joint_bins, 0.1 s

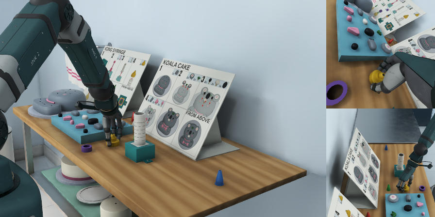R joints -34 50 87 6 0, 606 382 819, 0 0 -100, 83 55 0, 41, tips 15 16 124, 22 71 126, 4 72 125. Torso joints 587. Base. Camera -116 -687 1285, 64 72 -27, 75 -66 1

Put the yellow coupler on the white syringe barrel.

128 128 128 128 128 63 128 131 127 128 126 127 128 127 128 128 128 128 128
